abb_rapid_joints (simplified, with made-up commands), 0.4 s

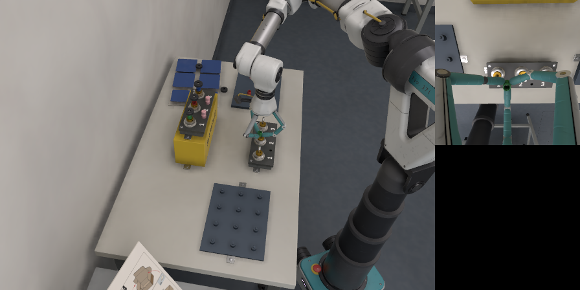R joints 61 91 -85 129 -105 71 11, 273 -349 83, 0 0 -100, -87 -49 0, 12, tips 0 -13 167, 10 6 167, -11 6 167. Torso joints 479. Base. Camera 743 461 1063, -25 -63 -74, -94 35 2
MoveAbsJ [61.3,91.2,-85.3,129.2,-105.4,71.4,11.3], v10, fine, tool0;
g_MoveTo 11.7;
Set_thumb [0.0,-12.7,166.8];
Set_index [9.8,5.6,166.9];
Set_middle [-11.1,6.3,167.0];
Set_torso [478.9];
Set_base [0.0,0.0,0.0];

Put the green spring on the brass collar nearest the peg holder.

MoveAbsJ [60.5,85.4,-85.1,129.3,-108.3,72.8,16.7], v100, fine, tool0;
g_MoveTo 0.0;
Set_thumb [0.0,-9.4,165.2];
Set_index [5.6,3.0,164.7];
Set_middle [-6.3,3.9,164.6];
